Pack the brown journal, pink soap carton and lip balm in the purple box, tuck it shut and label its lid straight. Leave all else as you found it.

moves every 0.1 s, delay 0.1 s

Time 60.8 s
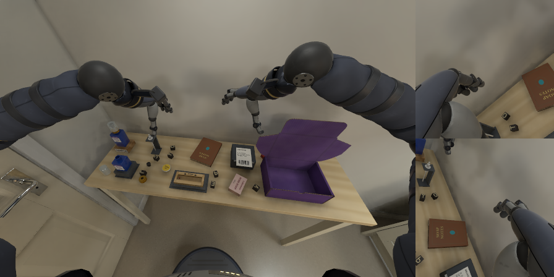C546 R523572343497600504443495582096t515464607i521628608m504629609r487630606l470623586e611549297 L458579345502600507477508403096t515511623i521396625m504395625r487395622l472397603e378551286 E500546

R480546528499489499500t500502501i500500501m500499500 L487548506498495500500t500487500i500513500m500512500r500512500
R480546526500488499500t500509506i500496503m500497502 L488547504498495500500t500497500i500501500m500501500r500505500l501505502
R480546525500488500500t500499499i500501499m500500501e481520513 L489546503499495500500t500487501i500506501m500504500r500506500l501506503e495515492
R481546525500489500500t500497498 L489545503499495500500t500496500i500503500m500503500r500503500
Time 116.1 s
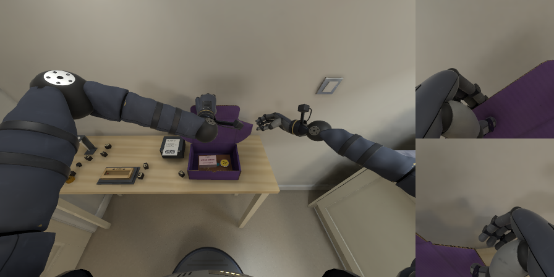C546 R559603374417553518520499598034t515523624i521571626m504572625r488572622l473574609e629569270 L502583377501571570500570429003t515466623i520448624m504449624r487448622l472437609e428534314 E500546

L500501496
L500502495
L500503493
L500503492
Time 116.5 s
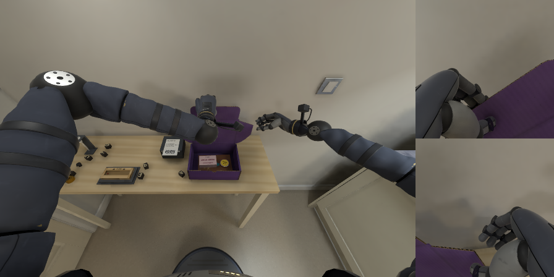C546 R559603374417553518520499598034t515523624i521571626m504572625r488572622l473574609e629569270 L502583374501571570500570429002t515465623i520448624m504449624r487448622l472437609e428534314 E500546

L499504492
L499505492502500500500e503501501
L500507489508500500500
L500510487515499500500t502482493m501505497e509519505
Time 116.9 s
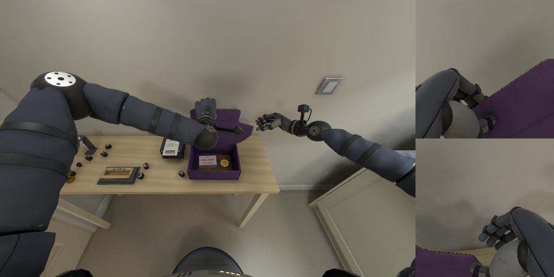C546 R559604374417553518520499598034t515523624i521571626m504572625r488572622l473574609e628569271 L502585371501567574499574433000t515464623i520448624m504449624r487448622l472437609e429535314 E500546

L500514486517499500500e508532506
L500517486517500500500e506538505
Re500497500 L500520488516500500500e506539504
L500522491514500500500t502485495i500510496m500507496r501507497e506539502
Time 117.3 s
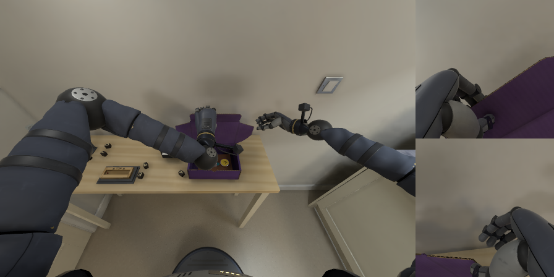C546 R559603374417553518520499598034t515523624i521571626m504572625r488572622l473574609e629568271 L502587365501547588500588453000t515460621i521447624m505447624r487446622l472437609e431547317 E500546

L500523493513500500500e505539500
L500526494512500500500e505541498
L500524497511500499500e505536497
L500522499509500499500e502534495
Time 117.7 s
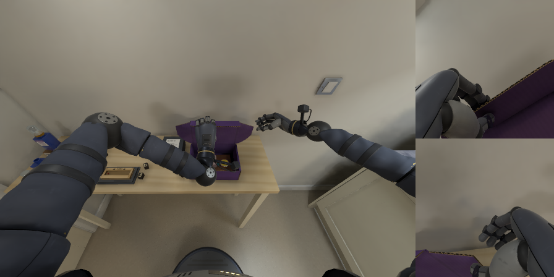C546 R559603374417553518520499598034t515523624i521571626m504572625r488572622l473574609e629569271 L502595362501530595500595470000t515461622i522448624m504448624r487448622l472437608e433563316 E500546

L500520501508500500500t502485494i498511495m500510496r502507497e502528495
L500518501507500500500e503523495
L500513501e503515497
Lt502482493i499510496r500504498
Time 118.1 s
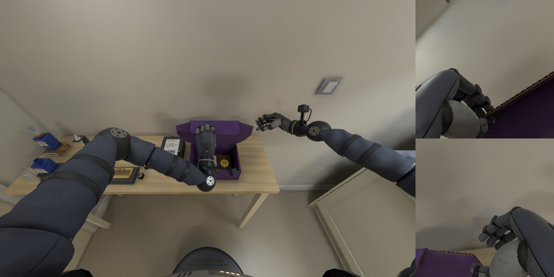C546 R559604375417553518520498598034t515523624i521571626m504572625r488572622l473574609e628569271 L502600362501519598500598481000t515463623i520449624m502447624r488449621l472437608e434572314 E500546

hold
hold
L499509499499500500500t502486495i500508497m502508496r501503499
L499512497500500500500t501495499i500503499m501503499r501501500e498513496
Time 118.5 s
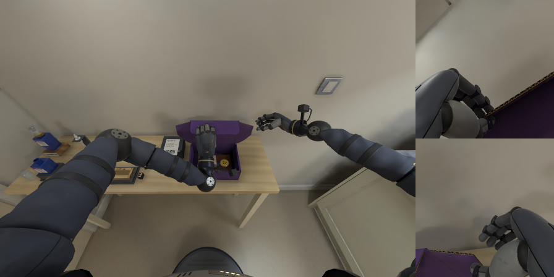C546 R559603374417553518520499598034t515523624i521571626m504572625r488572622l473574609e628569271 L502600362501518598499598482000t515463623i520448624m502447625r487449621l472437608e434572314 E500546

L499516498500500499500t500501500i500499500m500499500r500499500l500499500e497519494
L499518502500500499500t500502500i500499500m499499500r500498499l500498500e499519494
L499519504500500500500t500503500i500499499m499499499r500498499l500496500e500518494
L499518505500500500500t500503499i500499498m500499498r500498499l500495500e499518493
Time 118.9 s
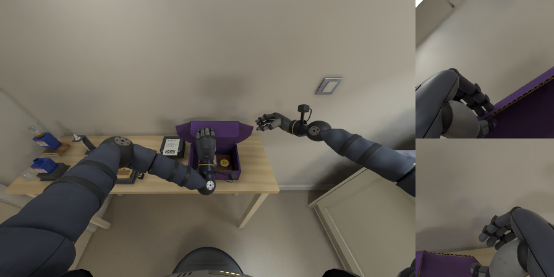C546 R559603374417553518520499598034t515523624i521571626m504572625r488572622l473574609e628569271 L502605361501515599500599485012t515468624i520442626m501440626r487445622l472435609e433579312 E500546

L499517505500500500500t500511500i500487499m500489499r500482500l500488501e500517493
L499515505501500499500t500513500i500485499m502487498r500482500e501515494
L500512504t500511501i500485499m503488498r501485499l501495500e500513494
L500510503t500502501i501491499r501496500l501501500e498510495
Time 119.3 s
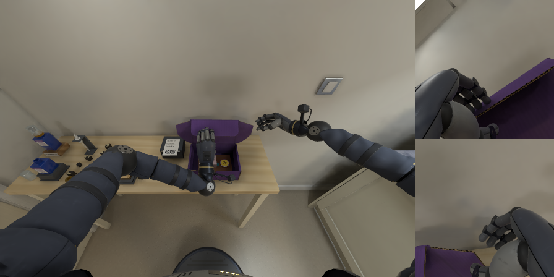C546 R559604374417553518520499598034t515523624i521571626m504572625r488572622l473574609e629569271 L502610363501513599500599487040t514480624i520426625m502425625r487427622l472424609e434586309 E500546

L500507502498500500500m503499499r500501500e496509495
L500504498i501500500m503503499r500503500l500501500e493509495
L500494483498500500500i500502501m502505500e486511492
L499485468i500505501m501506500r500504499e480516487
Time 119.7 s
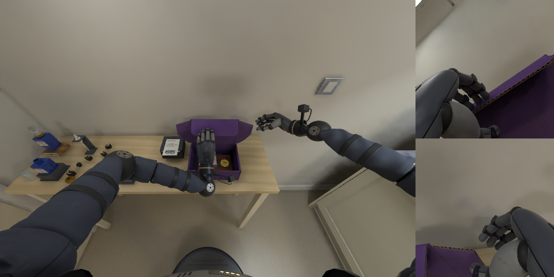C546 R559604374417553518520499598034t515523624i521571626m504572625r488572622l473574609e628569270 L502610360501515599500599485041t515478625i521423624m506423624r487426622l473426609e431589307 E500546

L499478461499500500500i500506501m500506500r500504500e478521483
L498478462498501500500m500505500e479523481
L494481473494501500500e478517482
L489485485489502499500m499501501r500499500e476509485
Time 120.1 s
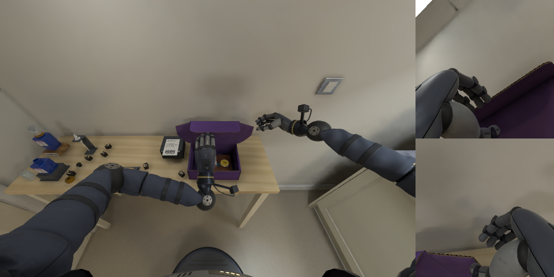C546 R559604374417553518520499598034t515523624i521571626m504572625r488572622l473574609e629569271 L500601345501523597500597477034t515478625i521428625m506430624r487430622l472426609e421598299 E500546

L486489493485503498500m498499501
L484491497483503498500
L483491499482504498500
L483491500481504498500
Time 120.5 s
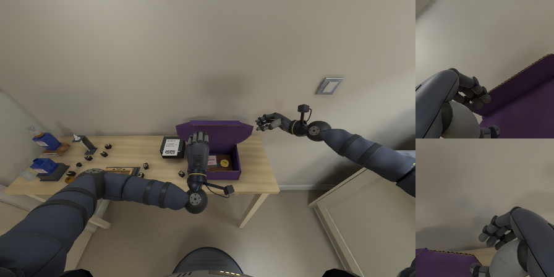C546 R559604374417553518520499598034t515523624i521571626m504572625r488572622l473574609e629569270 L494599343506544590501590456035t515478625i521429625m504429625r487429622l472426609e411595296 E500546

L483491501482503498500e476483498
L482492501482503497500e476481497
L482494502482504495500e473481494
L482494503483504494500
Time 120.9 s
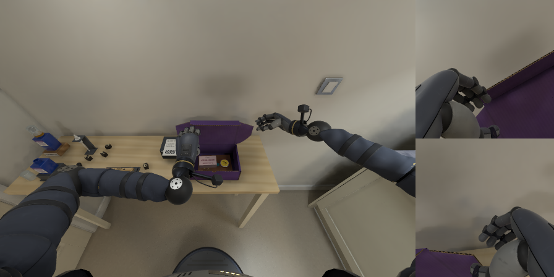C546 R559604374417553518520499598034t515523624i521571626m504572625r488572622l473574609e628569270 L487596343514566574502575433035t515478625i521429625m504429625r487428622l472426609e400588294 E500546

L481495505484504494500
L480496506484504493500
L480497507485504491500
L480497507486504489500
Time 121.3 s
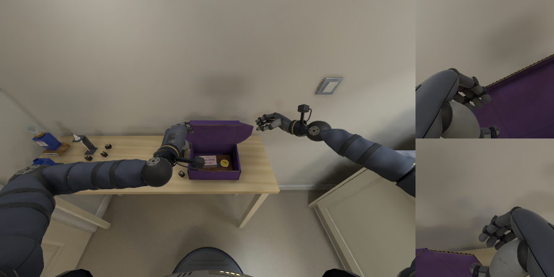C546 R559604374417553518520499598034t515523624i521571626m504572625r488572622l473574609e629569270 L479595345526579556505557418035t515478625i521429625m504429625r487428622l472426609e388580288 E500546

L479498509486504488500
L478499510486504488500e473478477
L478500510486504487500
L478500510487504487500
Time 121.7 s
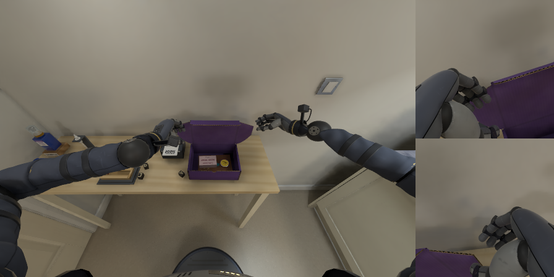C546 R559604374417553518520499598034t515523624i521571626m504572625r488572622l473574609e629569270 L471595349543582537508537408035t515478625i521429625m504429625r487428622l472426609e377572279 E500546

L478501512487504486500
L478501514487503486500
L480504518489502485500
L481508524490501484500
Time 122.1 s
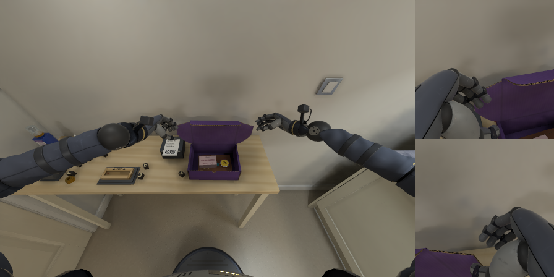C546 R559604374417553518520499598034t515523624i521571626m504572625r488572622l473574609e629569271 L463596354561576520510518402035t515478625i521429625m504429625r487428622l472426609e371567271 E500546

L482513531491499484500
L483515536493498483500
L484518538494497482500
L485517537495496483500
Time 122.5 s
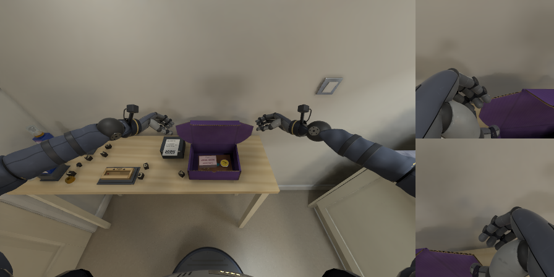C546 R559604374417553518520499598034t515523624i521571626m504572625r488572622l473574609e629569270 L456601368579560514514504401035t515478625i521429625m504429625r487428622l472426609e373568274 E500546

L490511525497497489500
hold
L500500500
hold
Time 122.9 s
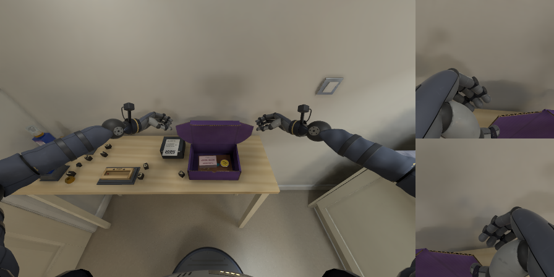C546 R559604374417553518520499598034t515523624i521571626m504572625r488572622l473574609e629569270 L454604375584553514517500401035t515478625i521429625m504429625r487428622l472426609e375570276 E500546

hold
hold
R491506499500502500500 L509506501
R483512498500503499500 L519512500500499500500
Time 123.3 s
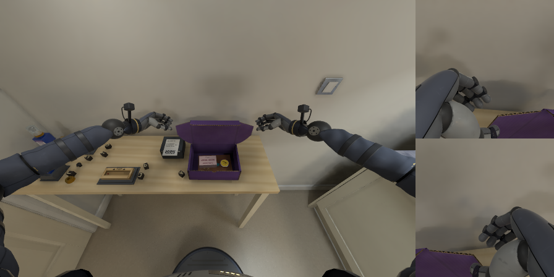C546 R558605374418553519521499598034t515523624i521571626m504572625r488572622l473574609e628568271 L455604375584553514517500401035t515478625i521429625m504429625r487428622l472426609e375571277 E500546

R479513498500503500500 L523514500
R481512501500503500500e493515506 L521513502
R485510502 L516511502
R492506501 L509506501
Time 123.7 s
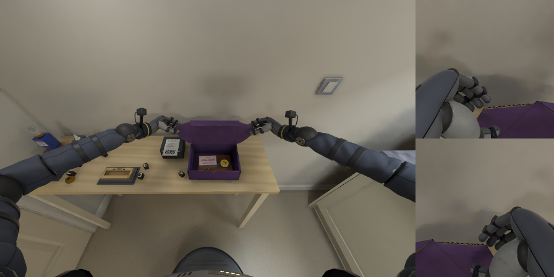C546 R550610374418554521525499597034t515523624i521571626m504572625r488572622l473574609e626573273 L464610375584553515518500402035t515478625i521429625m504429625r487428622l472426609e379576281 E500546

hold
hold
hold
hold
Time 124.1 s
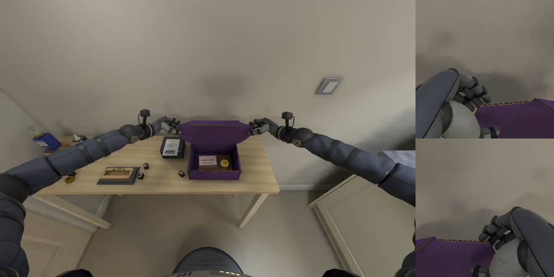C546 R549610374419554522525499597034t515523624i521571626m504572625r488572622l473574609e626573274 L464610375584553515518500402035t515478625i521429625m504429625r487428622l472426609e380577281 E500546

Rt500505500i500494500m500495500r500495500l500495500 Lt500494500i500505500m500505500r500505500l500505500
hold
Rt500505500i500494500r500495500l500495500 Lt500494500i500505500m500505500r500505500l500505500
Rt500504500i500494500m500495500r500495500l500495500 Lt500494500i500505500m500505500r500505500l500505500
Rt500504500i500494500m500495500r500495500l500495500 Lt500495500i500505500m500505500r500505500l500505500
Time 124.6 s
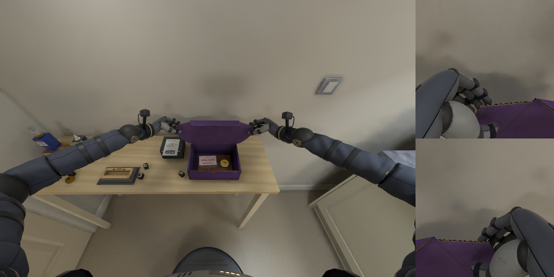C546 R549610374419554522525499597023t515528624i521565626m504567625r488567622l473569609e626573274 L464611375584553515518500402024t515472625i521434625m504434625r487434622l472431609e380577281 E500546

Rt500504500i500494500m500495500r500495500l500496500 Lt500495500i500505500m500505500r500505500l500505500
Rt500504500i500494500m500495500r500495500l500496500 Lt500495500i500505500m500505500r500505500l500505500
Rt500504500i500494500m500495500r500495500l500496500 Lt500495500i500505500m500505500r500505500l500505500
Rt500504500i500494500m500495500r500495500l500496500 Lt500494500i500505500m500505500r500505500l500505500
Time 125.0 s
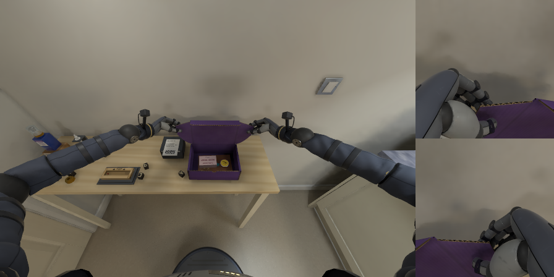C546 R549610374419554522525499597012t515532624i521558626m504561625r488561622l472563609e626573274 L464611375584553515518500402011t515466625i521440625m504440625r487440622l472438609e380577281 E500546

Rt500505500i500493499m500495500r500494500l500496500 Lt500494500i500505500m500505500r500505500l500505500
Rt500505500m500495500r500494500l500496500 Lt500494500i500505500m500505500r500506500l500505500
Rt500505500m500495500r500500499l500496500 Lt500499499i500506500m500506500r500500499l501505500
Rt500501500i500499500m500497500r500499499l500495500 Lt501493498i499502499m500501499r500503499l501505500
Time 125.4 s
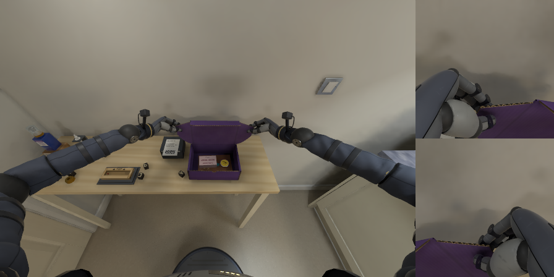C546 R550610374419554522525499597002t515536625i521552625m504554625r488555622l472558609e626573274 L464610375584553515518500402002t515462626i521446626m504445626r487444623l472444609e380576281 E500546

Rt500505498i500497499m500500499r500498499l500492500 Lt501488496i499503498m500501498r501503499
Rt501510496i499494497m500499498r500499500 Lt502483494i499504497m500501498r501502499
Rt501514495i499492497m500498498r500499499 Lm500503498r501503499
Rt501512496r500498499 Li500505498m500504498
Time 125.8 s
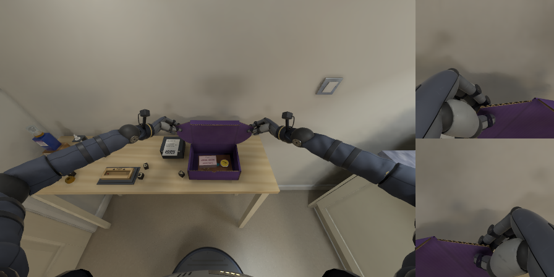C546 R549610374418554522525499597000t515538624i521552625m504554625r487555622l472550609e626573274 L464611375584553515518500402000t515460625i521447625m504445625r488444622l473448609e380577281 E500546

R500500499500501500500m500497499 L499499500500499500500t501487495i500506498r500503499
Rr500498499 L499499499500498500500
R500500499500501500500i499492497
R500500499500502500500 L499500499500499500500
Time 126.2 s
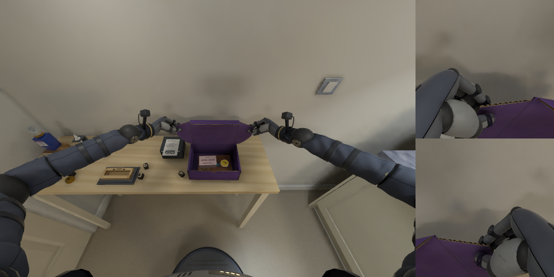C546 R549610374419554523526498597000t515539624i521551626m504554625r487555621l472550609e625574273 L464610375583553516519500402000t515460624i521447625m503445625r487444622l473448609e380578280 E500546

R500500499500502500500 L499500499500498500500
R499500498500503500500 L500500498499497500500
R499500497500504500500 L500500498499496500500
R499500496500505500500 L500500497500494500500
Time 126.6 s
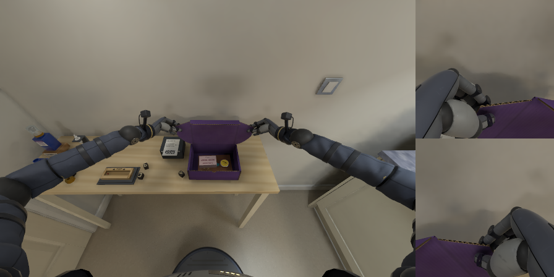C546 R549610374420554526529498596000t515539624i520551626m504554625r487555621l472550609e625577272 L464611375583553518522500402000t515460624i521447625m503445625r487444622l473448609e380580279 E500546

R499501496500507500500 L500500495500492500500
R498501495500509500500 L501500494500490500500
R497500493500513500500 L502500493500487500500
R497500493500515500500 L502500493500486499500
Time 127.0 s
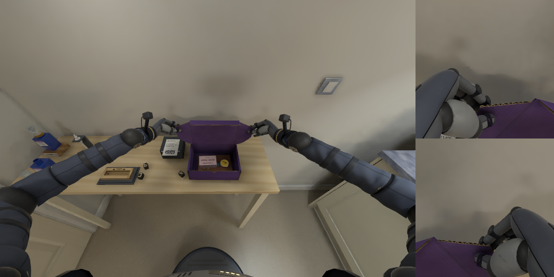C546 R549610372424554537543498590000t515539624i520551626m504554625r487556621l472550609e624585268 L465611373579553531537500407000t515460624i521447625m503445625r487443622l473448609e382589275 E500546

R497500493500513500500 L502500493500487499500e508518495
R497500494500511500500 L502500494500488500500i499504498m501505498r501505498
R496500495500511500500 L503500494500489500500
R495500494499512501500 L504500493499488500500
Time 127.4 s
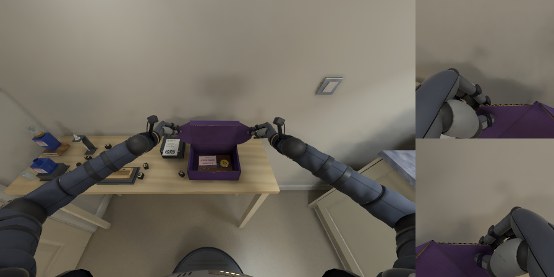C546 R548610370432554550558498581000t514538624i520551625m503554625r487558622l472550609e620592266 L465610371572553545553501415000t514460624i521447625m504445625r487442623l473448609e385596273 E500546

R493500490499514501500e487516502 L506500490499485500500
R490500487500513500500 L509500487500485500500
R487500486 L512500485500491499500
R484500487500502500500 L516500486
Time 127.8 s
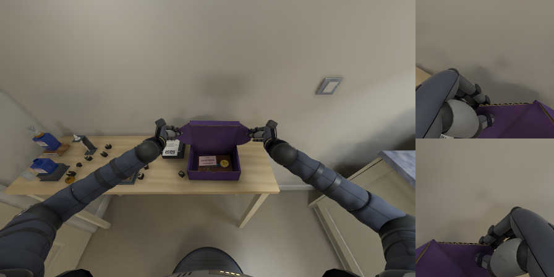C546 R547610366441553560571498571000t514539624i520552626m503554625r487556621l472550609e616599266 L467611367563553557567500426000t514459624i520447625m504445625r488443622l473448609e392603273 E500546

R481500489 L519499488
R482500491t502510497i500490496r501500500 L518499491t502488497i500507498r500502499
R488500495 L512500495
Rt500511496m500501500
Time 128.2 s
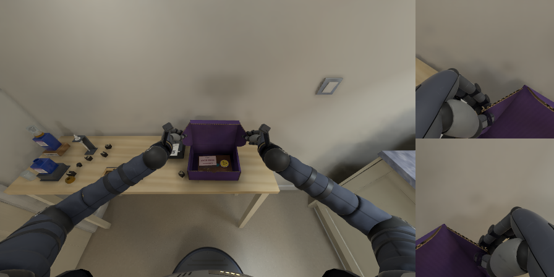C546 R541610362442554561572498570000t516538624i521554626m504552624r488554621l472550609e613602267 L472610363562553558569500427000t516459625i521444626m504446625r488447620l473448609e396606273 E500546

hold
Rt499510497i499489496m501499500
Rt499506498i499493498m500499500 L504500499t500493497i500505498m500502499
R497499499500499500500t500501500i500499500 L504499498500501500500t500499500i500501500m500501500
R495498498500500500500t500499500i500501500m499501500r500501500l500501500 L505499497500500500500t500501500i500499500m500499500r500499500l500499500
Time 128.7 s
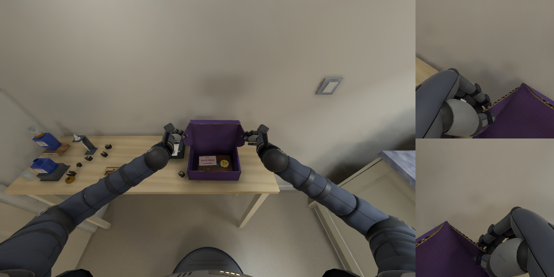C546 R541610362442554562572498569000t516538624i521555627m504552624r488554621l472550609e613602267 L472610363561553559569500428000t516459625i521443626m504445625r488447620l473448609e396607273 E500546

R491499496500501500500t500497500i500502500m500503500r500503500l500503500 L510499495500499500500t500503500i500498500m500498500r500497500l500497500
R486499494500501500500t500496500i500504500m500504500r500504500l500504500 L514500493t500504499i500497499m500497499r500495500l500495500
R483499492t500494500i500507499m500507500r500507500l500509500 L517500492500500500500t500508499i500496499m500494499r500493500l500492500e510505506
R483500493t499486500i500512497m500515500r500510500l499517500e491506507 L517500493t500515500i500488499m500486500r500490500l500483500
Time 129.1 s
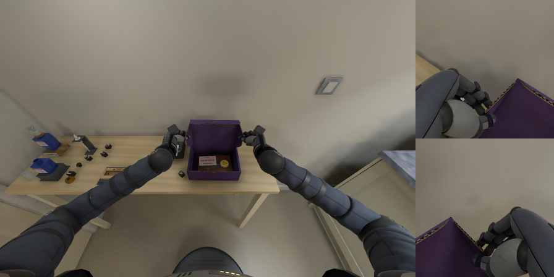C546 R536610360444554563574498568013t516533624i521565627m503558624r488560621l472556609e609605268 L477610360560552560571500430013t516465624i521435626m504440625r488441620l473442609e400608275 E500546

R483500495t499480500i500521496m500517500r500520501l499523501e491505507 L517500494t499521500i500480498m500481500r500480501l500482501
R484499496t499481500i500523495m500519501l500522501e489505507 L517499495t499520500i500477497m500483500l500480500
R485499496i500518496m500513501r499513501l501514500e490505505 L515500496i500481497m500488500r500487501l500487499
R488500497i500506500m501510501r499507500l501509499 L513500497500502501500i500489498m500494500r500492500l500490499
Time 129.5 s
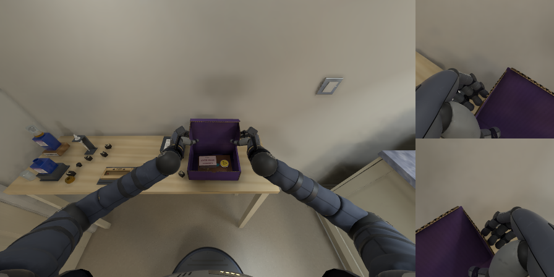C546 R531609358443554563574498568054t515514625i521588622m503579625r488578622l472580610e605607271 L483610359560552560571500430055t515485624i521412624m504420625r488423621l473421610e404611277 E500546

R492501498500497500500i500496503m501505500l501504499 L509501497500504500500i500501501
R502498498500494500500i500492503 L498498497499506500500i500509502
R521491496500491500500i500491502m501500500 L479491496499509500500i500510502
R534486496500488500500i500492501m500498500 L466486497500512500500i500510501m500502500
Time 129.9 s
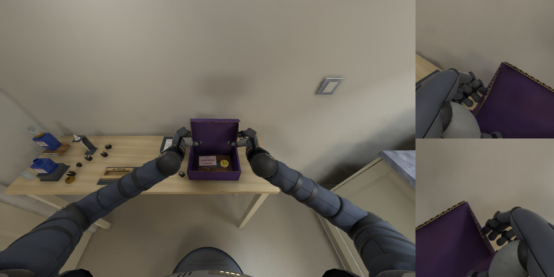C546 R532608357439554558568498573057t515512625i521584625m504584625r487582622l473584609e610604268 L481608357564553555565500424057t515488624i521414625m504417625r488418621l472416609e399608275 E500546

R536487498500485500500e547454478 L464487499500515500500i501507501e449464482
R532491502499483500500i500496500 L467491503500517500500i501505501e454459484
R529495506499482500500i500499500m500499500 L471495507500518500500i500502500e461459486
R526498509500481500500i500502500 L474498509500518500500i500499500e469460489
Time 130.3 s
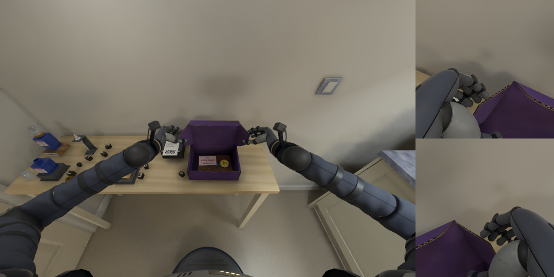C546 R546604357427554542549499587053t515512625i521579626m504582625r487582622l473584609e627585261 L468604358576553538545500411053t515488624i521421626m504419625r488418621l472416609e380592269 E500546

R524499509500481500500 L476499510500518500500
R523498508500483500500 L478498510500517500500i500498500
R517498508500487501500e507469505 L484498509500514500500
R510499508500490501500e503478508 L490499508500511500500
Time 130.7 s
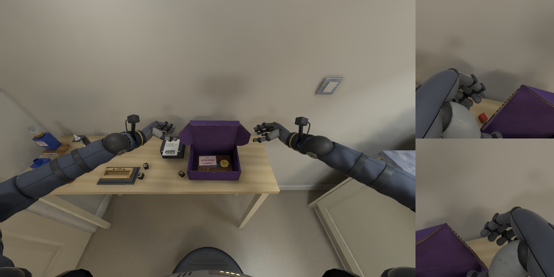C546 R554603360419553523526499596054t515512625i521581626m504582625r487582622l473584609e633570260 L459603361583553519522500403054t515488624i521419626m504419625r488418621l472416609e372577267 E500546

R507501508500491500500 L494501507500509500500e497479508
R504501508500491500500 L496501508500509500500
R499501510500490500500 L500502510500510500500
R495503512500488500500e489522514 L505503512500511499500e511511514
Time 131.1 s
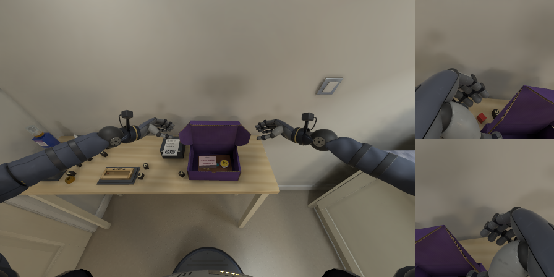C546 R556604363416553512513499599054t515512625i521581626m504582625r487582622l473584609e631568264 L458604364585553507509500400054t515488624i521419625m504419625r488418621l472416609e372570272 E500546

R492504514500486501500e485527518 L508504515500513499500e516524516
R491506517500484501500 L510506517499516499500e523527521
R489505520500483501500 L512506519500518499500
R488506521500482501500 L513506520500519499500
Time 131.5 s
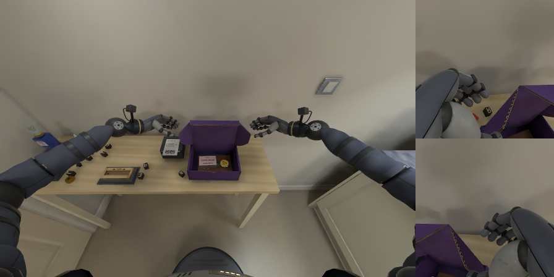C546 R551606370415552489487499599054t515512625i521581626m504582625r487582622l473584609e623579274 L463607371585551485483499402054t515488624i521419625m504419625r488418621l472416609e381581281 E500546

R488506521500481501500 L513506521500519499500
R487505521500481501500 L513505521501519499500
R488504519500483501500 L512505518501517499500
R493503510500490500500 L507503510500510500500
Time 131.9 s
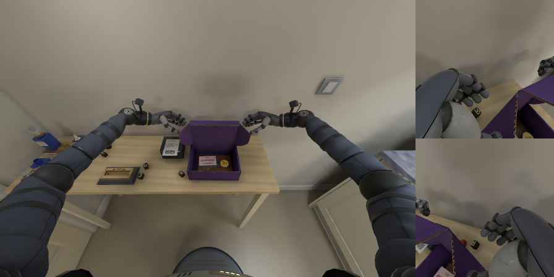C546 R547608377419550469464499593054t515512625i521581626m504582625r487582622l473584609e607583291 L467608378579550465459500409054t515488624i521419625m504419625r488418621l472416609e399584296 E500546

R498501502 L502500503
hold
hold
hold
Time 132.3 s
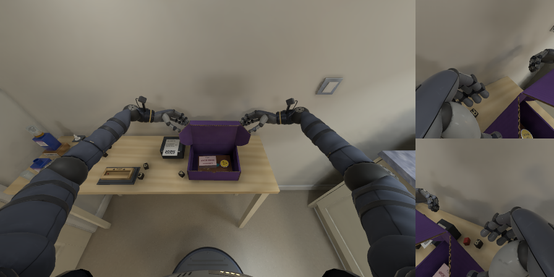C546 R546608378420551467461499592054t515512625i521581626m504582625r487582622l473584609e605583294 L468608379578550463457500410054t515488624i521419625m504419625r488418621l472416609e401584298 E500546

R500501502500500500500
R500502502 L499502502
R500501501
L500500500
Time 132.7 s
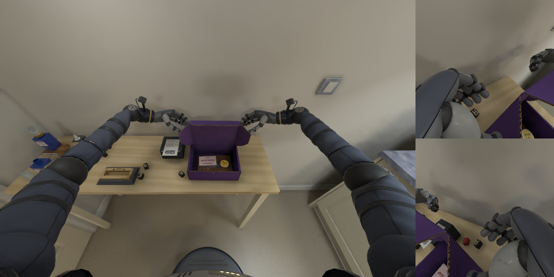C546 R546609378420551467461499592054t515512625i521581626m504582625r487582622l473584609e605583294 L467609379578550463457500410054t515488624i521419625m504419625r488418621l472416609e402584298 E500546

hold
hold
R500500499 L500500499
R498500492501500500500 L502500492501500500500
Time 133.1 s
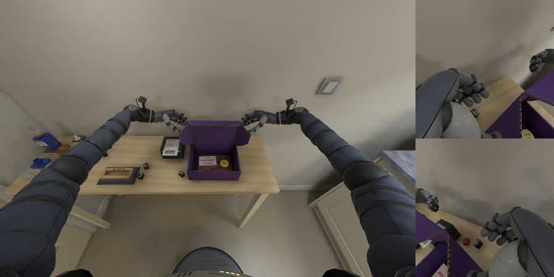C546 R546609378420551467461499592054t515512625i521581626m504582625r487582622l473584609e605583294 L468609379578550463457500410054t515488624i521419625m504419625r488418621l472416609e402584298 E500546

R496500485 L504500484502500500500
R493500482502500500500 L506499481
R491500482503500500500 L509500483502500499500
R489502485503500500500 L511502485503500499500
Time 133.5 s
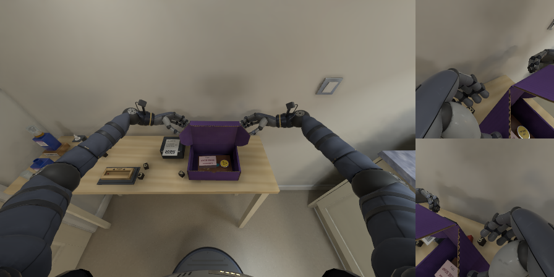C546 R543609372420552469461496592054t515512625i521581626m504582625r487582622l473584609e610585288 L470609372578551464457502410054t514487624i521419625m504419625r488418621l472416609e396586293 E500546

R487503487503500500500 L513503487503500500500e492503492
R484503490e506502493 L515503489503500500500e495501496
R483502492502500501500e503501496 L517502492503500500500t501500500
R483502494503500501500 L517503494503500500500
